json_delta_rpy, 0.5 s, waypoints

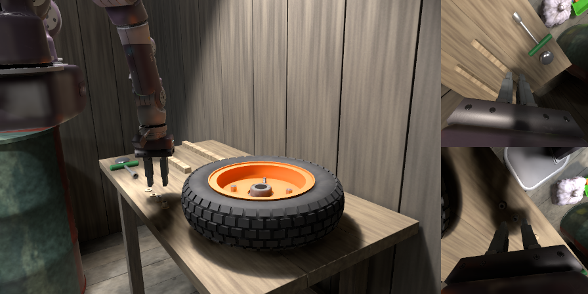R 303 134 59, -1 -1 -100, -91 41 0, 29. L 359 453 187, 0 0 -100, -67 74 0, 13. Base. Camera 142 -721 380, 36 89 -27, 92 -39 -4

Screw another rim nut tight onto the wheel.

{"right": {"position": {"x": -1.6, "y": 1.4, "z": -42.6}, "rotation": {"roll": 0.6, "pitch": -0.3, "yaw": 1.8}}, "left": {"position": {"x": 0.2, "y": -0.4, "z": 0.1}}, "base": {"forward": 0.0, "left": 0.1, "turn_left": 0.0}}
